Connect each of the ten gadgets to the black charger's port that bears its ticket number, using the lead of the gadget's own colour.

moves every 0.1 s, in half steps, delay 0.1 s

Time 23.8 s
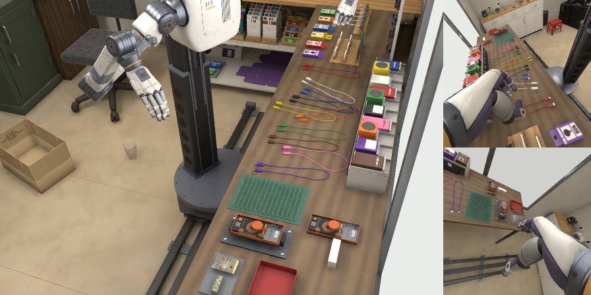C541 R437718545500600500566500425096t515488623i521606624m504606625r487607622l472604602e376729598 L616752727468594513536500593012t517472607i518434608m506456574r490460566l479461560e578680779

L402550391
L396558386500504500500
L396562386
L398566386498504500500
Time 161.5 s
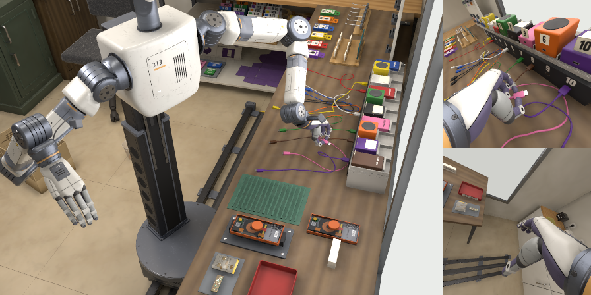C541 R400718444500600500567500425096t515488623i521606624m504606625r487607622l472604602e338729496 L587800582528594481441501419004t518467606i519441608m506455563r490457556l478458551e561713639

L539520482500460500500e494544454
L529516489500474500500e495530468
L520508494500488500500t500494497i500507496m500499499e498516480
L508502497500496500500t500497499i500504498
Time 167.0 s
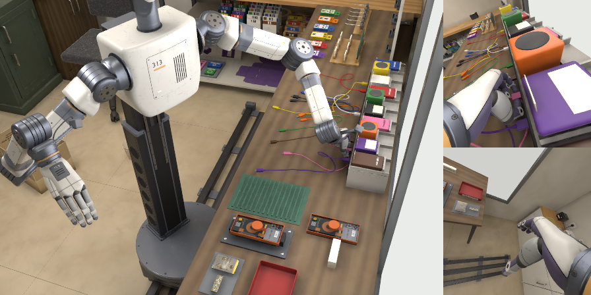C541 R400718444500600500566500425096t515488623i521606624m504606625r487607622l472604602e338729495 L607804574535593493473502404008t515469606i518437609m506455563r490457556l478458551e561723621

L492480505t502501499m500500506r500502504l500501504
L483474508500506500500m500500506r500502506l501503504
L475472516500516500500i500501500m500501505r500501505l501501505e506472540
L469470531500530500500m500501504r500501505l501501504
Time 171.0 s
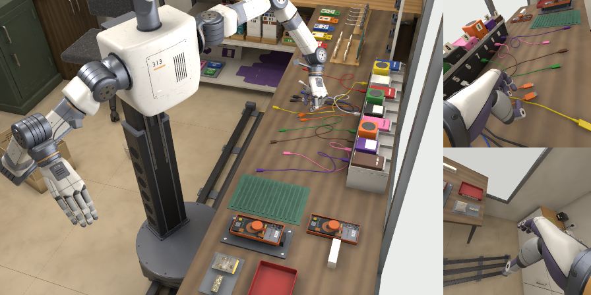C541 R400718444500600500567500425096t515488623i521606624m504606625r487607622l472604602e338729496 L578803643468594489466500594012t517472606i517434608m506456574r490460566l479461560e542693676

L486514495
L473526492
L469532493
L479528494
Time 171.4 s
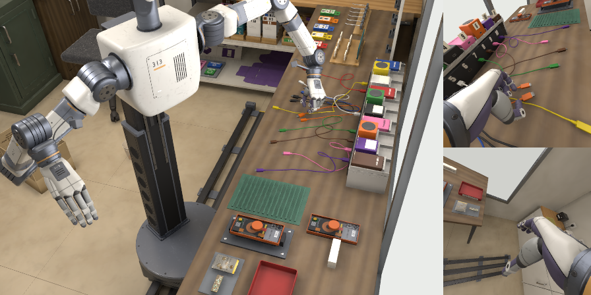C541 R400718444500600500566500425096t515488623i521606624m504606625r487607622l472604602e338729496 L576805642468594489466500594012t517472606i517434608m506456574r490460566l479461560e544693675

L487520495
L496514496
L498508500
L500506500
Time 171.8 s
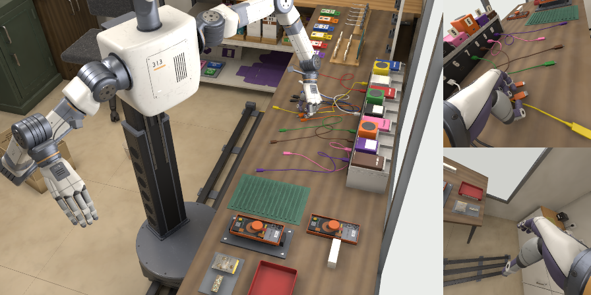C541 R400718444500600500567500425096t515488623i521606624m504606625r487607622l472604602e338729496 L573810641468594489466499594012t517472606i517434608m506456574r490460566l479461560e547694671

L500504500
hold
hold
Lt501495500i501505500
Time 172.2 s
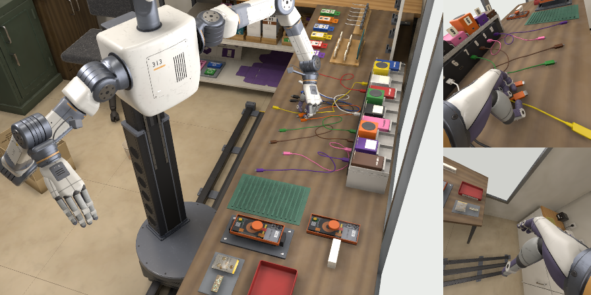C541 R400718444500600500567500425096t515488623i521606624m504606625r487607622l472604602e338729496 L573811641468594489466500594012t517472606i517434608m506456574r490460566l479461560e548694670

hold
Li500505500
Lt500498500i500505500
Li501505500
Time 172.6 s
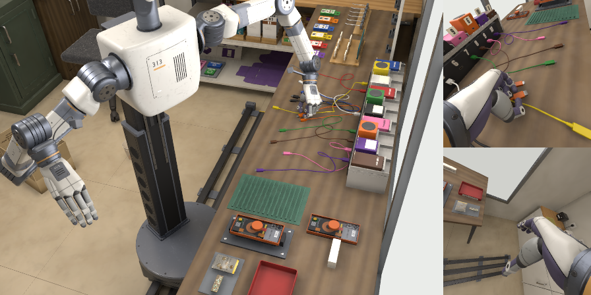C541 R400718444500600500566500425096t515488623i521606624m504606625r487607622l472604602e338729496 L573811641468594489466500594005t518468606i518439608m506456574r490460566l479461560e548694670

Lt500498500i501505500
Lt500500499i500501499
Lt500497497i500503497m500500499r500500498l500500498
Lt500496497m500500497r500500497l501500497
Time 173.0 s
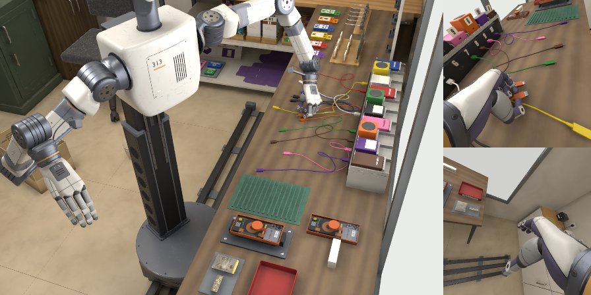C541 R400718444500600500567500425096t515488623i521606624m504606625r487607622l472604602e338729496 L573811641468594489466500594004t518468607i518441608m506456574r490460566l479461560e548694670

Lt501494498i501506498
Lm500500497r500500497l501499497
Lt500494497i501508497m500500497r500500497
Lt500493496i501508496m500500497l500500498
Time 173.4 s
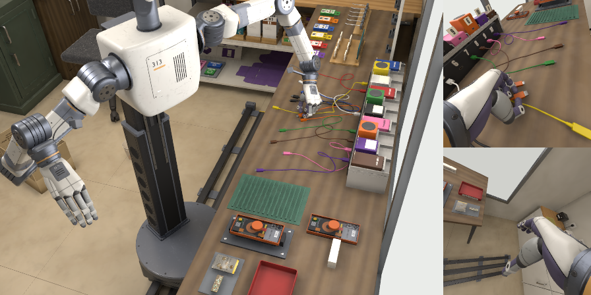C541 R400718444500600500566500425096t515488623i521606624m504606625r487607622l472604602e338729496 L573811641468594489466500594004t518467607i518441608m506456570r490460562l479460556e548694670

Lt501492496i502509496m500500497r500500497l500500498
hold
Lm500500497r500499497l500499498
hold
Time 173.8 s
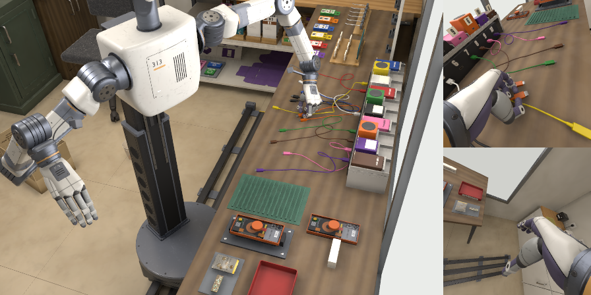C541 R400718444500600500566500425096t515488623i521606624m504606625r487607622l472604602e338729496 L573811641468594489466500594004t518467607i519441609m506456567r490460559l479460553e548694670

Lm500500497l500499498
Lm500499498r500499499
hold
L500500500500500500500
L500496500m500500499r499499499l500499500
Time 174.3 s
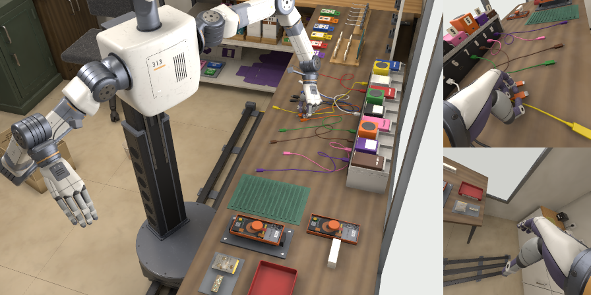C541 R400718444500600500566500425096t515488623i521606624m504606625r487607622l472604602e338729496 L573811641468594489466500594004t518467607i519441609m506455563r490458557l478459551e548694670

L494494499t500493496i500507496
L486492495t500495497i500505497r499499499
L475494490t500496498i500504498m500500501r500499500
L467498489r500500501l501501501e487492515
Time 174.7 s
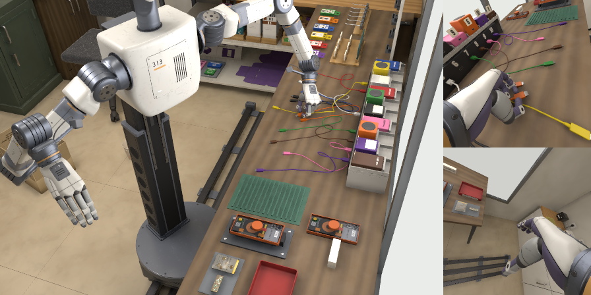C541 R400718444500600500567500425096t515488623i521606624m504606625r487607622l472604602e338729496 L571810641468594489466500594004t518467607i518441609m506455563r490458556l478458551e546693672

L465502487m500500502e493490509
Re500500500 L467504489e498492504
L473506490e500498502
L479508494e504502500
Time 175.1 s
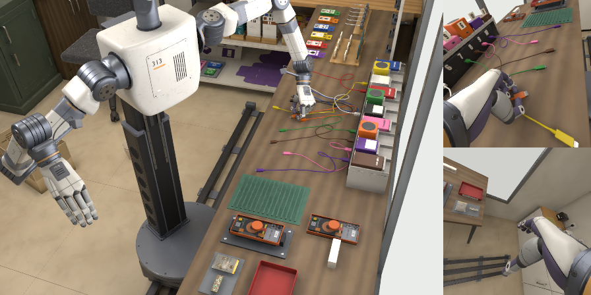C541 R400718444500600500567500425096t515488623i521606624m504606625r487607622l472604602e338729496 L565810638468594489466500594004t518467607i518441609m506455564r490458557l479459552e544691674

L491506495e506504497
Le504502496
hold
Lt501495498i501506497
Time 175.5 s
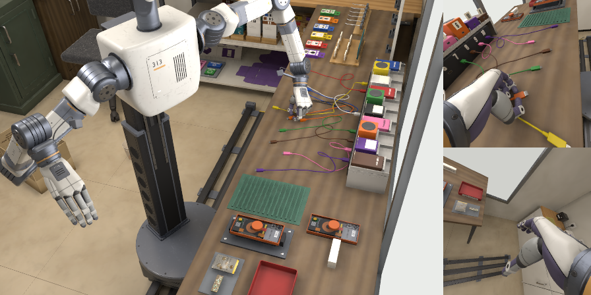C541 R400718444500600500566500425096t515488623i521606624m504606625r487607622l472604602e338729496 L562811637468594489466500594004t518467607i518441609m506455565r490458557l479459552e544691674

Lt501496498i501505497
Li500504498
Lt500499499i500501499
Lt500501500i500499500
Lt500504500i500497500
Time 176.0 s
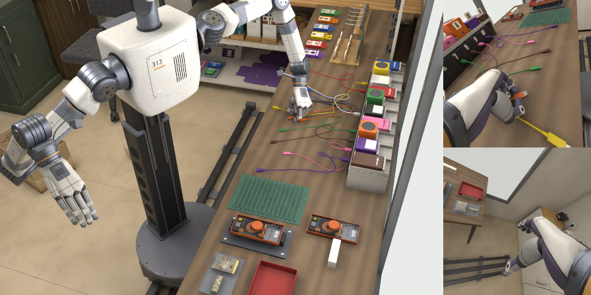C541 R400718444500600500566500425096t515488623i521606624m504606625r487607622l472604602e338729496 L562811637468594489466500594004t518467607i518441608m506455565r490458557l479459552e544691674

L500500500t500506500i500495500
Li499493500m500501504r500502503l500501503
Lt499502500m500501507r500503504
Li499498499m500501507r500501506
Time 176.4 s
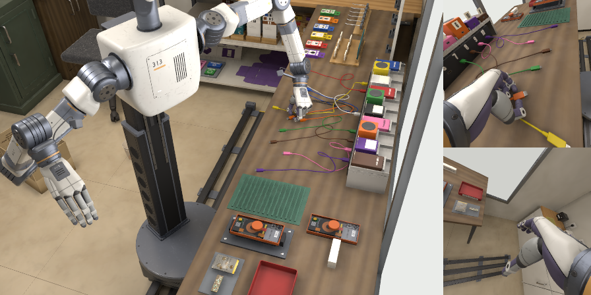C541 R400718444500600500566500425096t515488623i521606624m504606625r487607622l472604602e338729496 L562811637468594489466500594012t518473606i518436608m506456565r490458558l479459553e544691674

Lm500500505l500500502
L500498500m500500503r500499503
L500494500r500500502l500500502
L500486500r500500502
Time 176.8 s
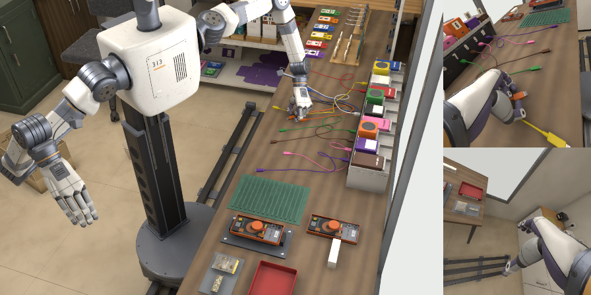C541 R400718444500600500566500425096t515488623i521606624m504606625r487607622l472604602e338729496 L562811637468594489466500594013t517473606i517434607m506457573r490459564l478460556e544691674

Re498500500 L500480500l501500502e491484509
L500484500r500500501
hold
Ll500501501
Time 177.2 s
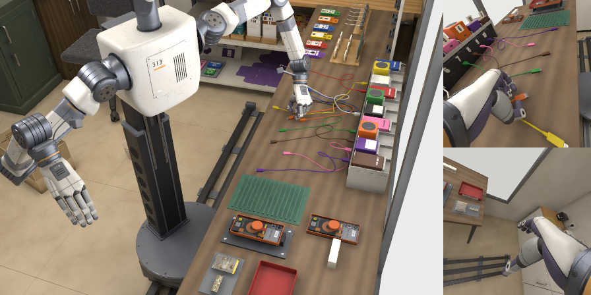C541 R400718444500600500566500425096t515488623i521606624m504606625r487607622l472604602e338729496 L562808637468594489466500594013t517473606i517433607m506457574r490460566l479460558e543689676

hold
hold
L504496502t499511501i499488500
L508490503t498512504i498485505
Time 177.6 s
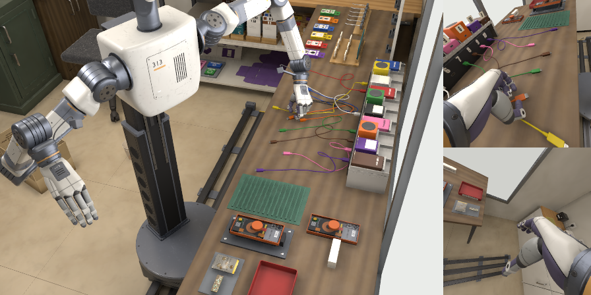C541 R400718444500600500566500425096t515488623i521606624m504606625r487607622l472604602e338729496 L562808637468594489466500594013t517473606i517433607m506457574r490460566l478461559e543689676

L511488505t498513504i498488504
L511488505i499495503
L511488505
L510490503
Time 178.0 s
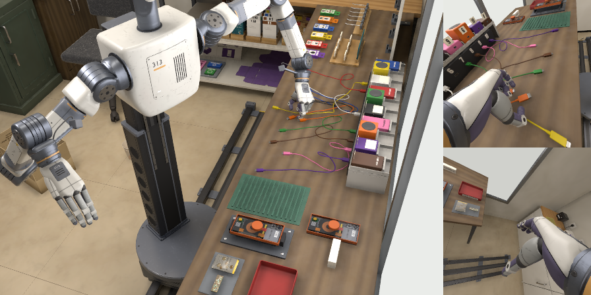C541 R400718444500600500566500425096t515488623i521606624m504606625r487607622l472604602e338729496 L564805638468594489466500594034t515487611i515419612m506457574r490460566l478461559e542688677

L510490503
L512488503
L511488505
L508490503
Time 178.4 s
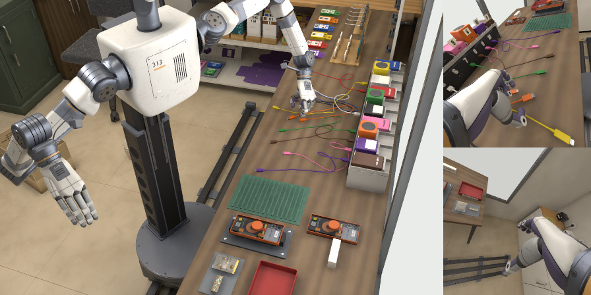C541 R400718444500600500566500425096t515488623i521606624m504606625r487607622l472604602e338729496 L566803639468594489466500594035t515488611i515419612m506457574r490460566l478461559e541687677

L506494501
hold
hold
L500500502
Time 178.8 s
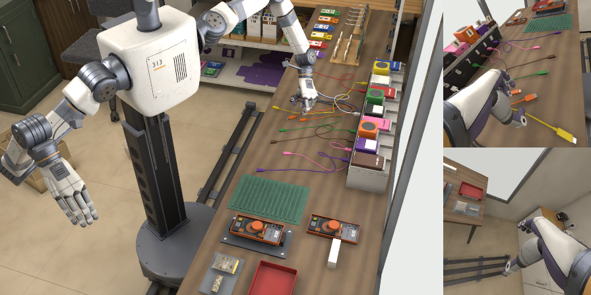C541 R400718444500600500566500425096t515488623i521606624m504606625r487607622l472604602e338729496 L567802639468594489466500594035t515488611i515419612m506457574r490460566l478461559e541686678

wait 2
L500500500
Lt502488496i502511496
hold
Li501510496
Lt501493498i501506499
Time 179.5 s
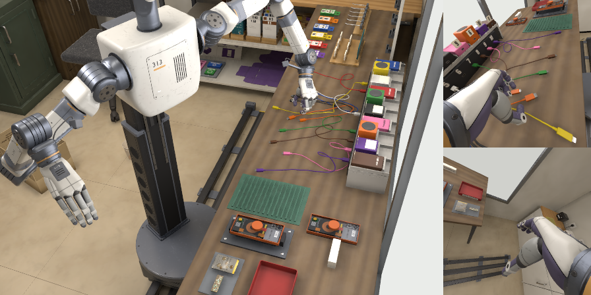C541 R400718444500600500566500425096t515488623i521606624m504606625r487607622l472604602e338729496 L567802639468594489466500594022t517479608i517428609m506457574r490460566l478461559e541686678

Lt499502499i500502499
Lt499502500i500502500
Lt500499500
hold
